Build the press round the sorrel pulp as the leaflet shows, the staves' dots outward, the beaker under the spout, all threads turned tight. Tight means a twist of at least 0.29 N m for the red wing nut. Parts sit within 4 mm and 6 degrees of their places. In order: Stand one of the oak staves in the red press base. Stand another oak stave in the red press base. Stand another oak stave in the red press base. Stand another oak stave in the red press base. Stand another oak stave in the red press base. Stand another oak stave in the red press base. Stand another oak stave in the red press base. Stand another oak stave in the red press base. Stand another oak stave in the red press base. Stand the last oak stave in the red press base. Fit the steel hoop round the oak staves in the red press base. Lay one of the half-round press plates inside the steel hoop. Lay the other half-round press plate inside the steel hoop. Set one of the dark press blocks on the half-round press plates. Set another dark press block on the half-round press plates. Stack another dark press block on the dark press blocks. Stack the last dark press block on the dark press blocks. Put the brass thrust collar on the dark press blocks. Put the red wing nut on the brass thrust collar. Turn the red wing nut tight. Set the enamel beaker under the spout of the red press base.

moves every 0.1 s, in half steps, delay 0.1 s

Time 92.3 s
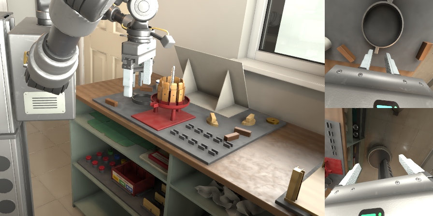C522 R486573453500600500464500407110e467506392 L473637643500600500424500435035e423544668

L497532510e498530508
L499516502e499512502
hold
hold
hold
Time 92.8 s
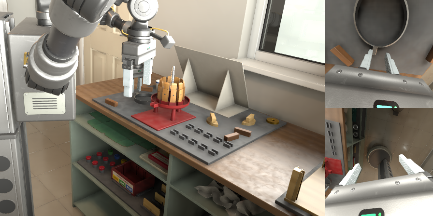C522 R486573453500600500464500407110e467506392 L473642644500600500424500435035e423548669

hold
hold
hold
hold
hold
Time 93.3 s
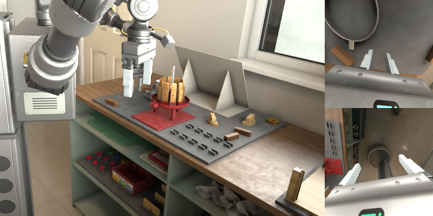C522 R486573453500600500464500407110e467506392 L473642644500600500424500435035e423548669

hold
L517492513
L538484528
L560484545
L569490554
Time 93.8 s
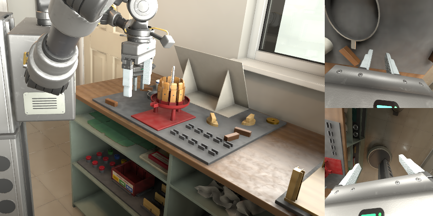C522 R486573453500600500464500407110e467506392 L480639650500600500424500435035e427546668

L556504544
L532516524
L514516510
L503510505
hold
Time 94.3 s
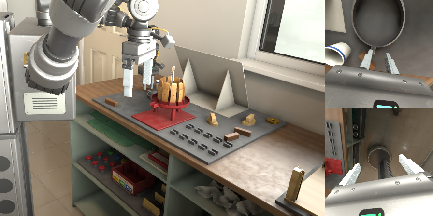C522 R486573453500600500464500407110e467506392 L488641656500600500424500435035e433547665

hold
hold
L510488509498500499488
L520478518
L520490516
L512510510
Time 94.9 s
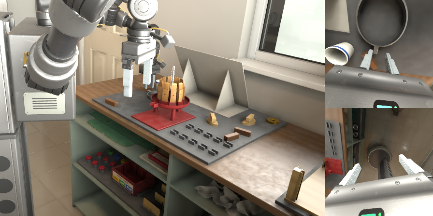C522 R486573453500600500464500407110e467506392 L490640658500600499424500435035e434547665

L505516506
L501510502e499514504
Le499514504
hold
hold
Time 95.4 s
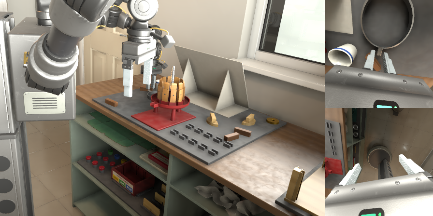C522 R486573453500600500464500407110e467506392 L492642660500600499424499435023e435549665

L499526498502500501500
L497548497
L498538499502500501500
L500514500501500498477
hold
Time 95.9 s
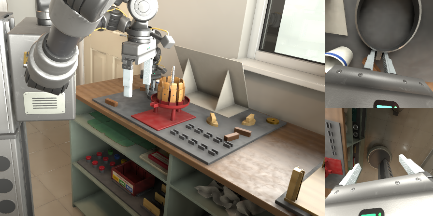C522 R486573453500600500464500407110e467506392 L491649660500600500424500435023e436553665

hold
L500502500
L500496500
L500474500
L502442499
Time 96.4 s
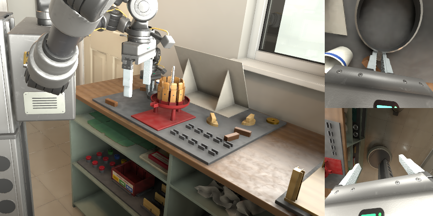C522 R486573453500600500464500407110e467506392 L491647660500600501424500435014e436552665

L501406498500500500500
L499380498
L499368496e485426487
L499368496e489410476
L505370483e494402465
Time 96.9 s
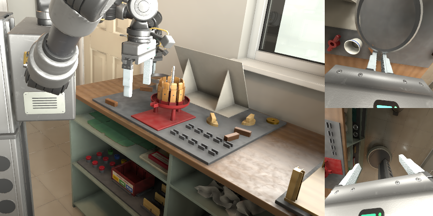C522 R486573453500600500464500407110e467506392 L491620659500600501424501435014e432540664

L508376465e499400456
L512398431500498500500e510418453
L519422403e516428448
L522442385498496499500e525440445
L524452380e530454448
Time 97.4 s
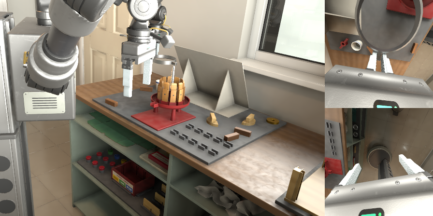C522 R486573453500600500464500407110e467506392 L495592639500600501425501434014e435514649

L524458378498498499500e536464448
L525460376498498499500e534454435
L523466375498496499500e536458429
L521482381e539476439
L516536413498498499500e544512471
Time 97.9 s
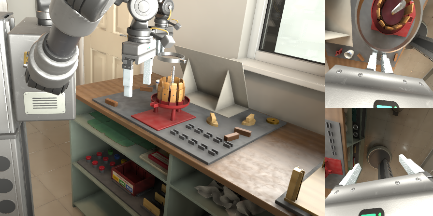C522 R486573453500600500464500407110e467506392 L501583607500600502427501432014e445504632

L510584453e548548506
L505592485
L502572499
L500542500
L499516498
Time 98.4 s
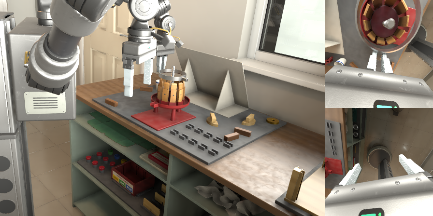C522 R486573453500600500464500407110e467506392 L503602601499600501427500431014e454514634

L499502498
L500500500
L501500502498500499500
hold
hold
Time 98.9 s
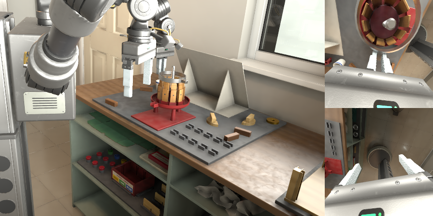C522 R486573453500600500464500407110e467506392 L503603601500600501427500431014e454515635

hold
hold
hold
L500500500
L500506500
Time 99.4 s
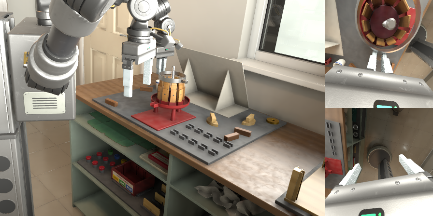C522 R486573453500600500464500407110e467506392 L503603601500600501427500431014e454515635

L498510499
L498510499
L500508500498498499500
L500510500
L500510500
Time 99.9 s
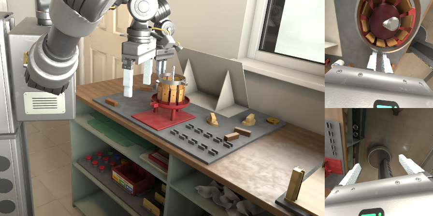C522 R486573453500600500464500407110e467506392 L503606601500600500428500431014e455516635

L501510498
L501510498
L498510499
L498508499
L500508500
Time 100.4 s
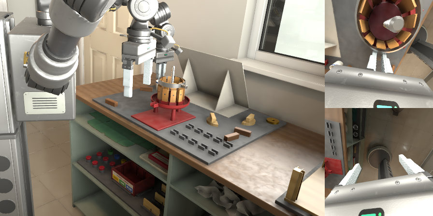C522 R486573453500600500464500407110e467506392 L503609601499600500428500431014e456518636

L500510500
L501510498
L501508498
L500504500
hold
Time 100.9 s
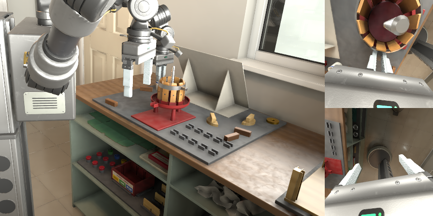C522 R486573453500600500464500407110e467506392 L503611600500600500428500431014e457520636

L498502499500500500500
L500502500
hold
hold
hold
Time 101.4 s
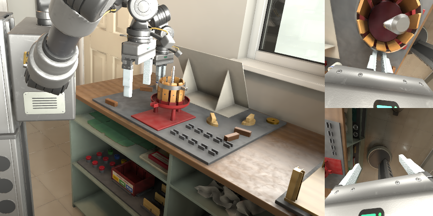C522 R486573453500600500464500407110e467506392 L503611600500600500428500431014e457520636

L500498500
hold
hold
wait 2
L500500500500500500510
hold
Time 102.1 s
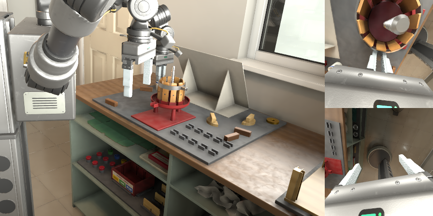C522 R486573453500600500464500407110e467506392 L503611601500600500428500431014e457520636

hold
hold
L500488500500498500500
L498464499498492499500
L498442499499476498500
